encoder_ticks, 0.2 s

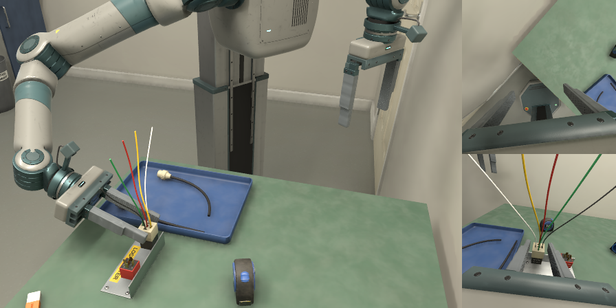R joints 123 134 -141 100 139 -52 -98, 325 -550 76, 74 56 -37, 60 -80 0, 46. L joints 127 -1 -127 116 -63 45 -87, 440 -49 230, 0 0 -100, 0 -100 0, 128. Torso joints 760. Camera 903 -774 618, -68 51 -53, 60 80 0
3446,3571,447,3185,3632,1453,931,46,3494,2033,603,3370,1334,2560,1061,128,760

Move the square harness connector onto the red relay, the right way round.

3469,3564,416,3190,3620,1480,939,46,3494,2033,603,3371,1334,2559,1062,128,760
